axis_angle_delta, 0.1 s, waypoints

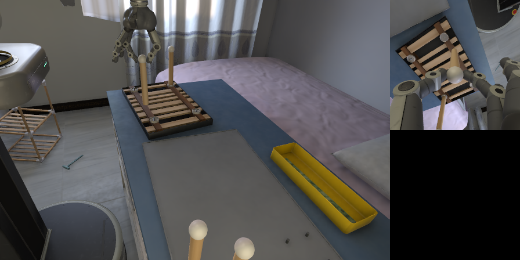R 458 229 1064, 0 -1 -100, -94 35 0, 27, tips 0 -26 175, 30 94 177, 0 24 178, -30 95 176. Base. Camera 406 -676 1366, 25 78 -57, 96 -25 7

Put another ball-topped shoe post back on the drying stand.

position: -1.9 8.3 0.8; rotation: 0.03 0.00 1.00 20.3; gripper: 1.3; thumb: 0.0 1.3 -0.5; index: 0.0 0.0 0.0; middle: 0.0 -2.2 -0.8; ring: 0.0 0.0 0.0
base: 0.0 0.0 0.0
